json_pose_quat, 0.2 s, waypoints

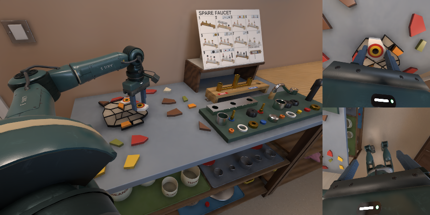R 349 -46 352, 0 0 -100, 0 -100 0, 110. L 409 515 78, 1 -2 -100, -98 -19 -1, 51. Base. Head 45 34. Camera 92 63 435, 58 58 -57, 71 -71 0
{"right": {"position": [0.349, -0.046, 0.352], "rotation": [0.001, -1.000, 0.000, 0.001], "gripper": 0.110}, "left": {"position": [0.409, 0.515, 0.078], "rotation": [0.003, 0.772, -0.635, 0.009], "gripper": 0.051}, "base": [0.000, 0.000, 0.000], "head": [0.785, 0.601]}

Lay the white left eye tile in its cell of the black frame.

{"left": {"position": [0.392, 0.570, 0.078], "rotation": [0.002, 0.809, -0.587, 0.005], "gripper": 0.046}}
